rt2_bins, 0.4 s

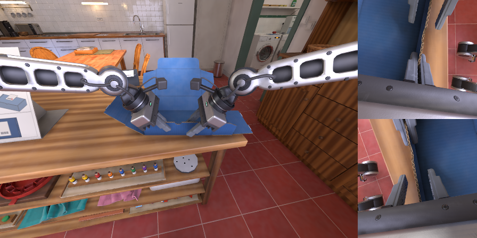R 446 -39 49, 15 55 -82, 98 0 18, 40. L 448 40 50, 15 -54 -83, -98 0 -18, 3. Base. Head 0 38. Camera 126 0 333, 79 0 -61, 0 -100 0

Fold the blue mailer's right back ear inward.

0 137 79 166 146 135 123 163 128 128 128 128 128 128 255 128 128 128 128 128
